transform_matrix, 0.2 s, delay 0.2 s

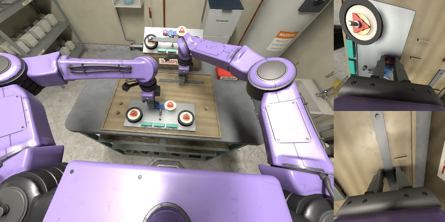R 617 -46 23, 0 0 -100, 100 0 0, 36. L 425 101 51, -3 -1 -100, 100 2 -3, 26. Base. Head 4 61. Camera 116 5 544, 48 3 -88, 7 -100 0
right matrix: 0.000 1.000 0.004 0.617 1.000 0.000 -0.002 -0.046 -0.002 0.004 -1.000 0.023; gripper: 0.036
left matrix: -0.016 1.000 -0.026 0.425 1.000 0.016 -0.006 0.101 -0.006 -0.026 -1.000 0.051; gripper: 0.026
base: 0.000 0.000 0.000
head: 0.071 1.066

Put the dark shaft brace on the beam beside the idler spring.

right matrix: -0.001 1.000 0.005 0.617 1.000 0.001 -0.002 -0.046 -0.002 0.005 -1.000 0.022; gripper: 0.000
left matrix: -0.016 1.000 -0.025 0.425 1.000 0.016 -0.006 0.101 -0.006 -0.025 -1.000 0.042; gripper: 0.000
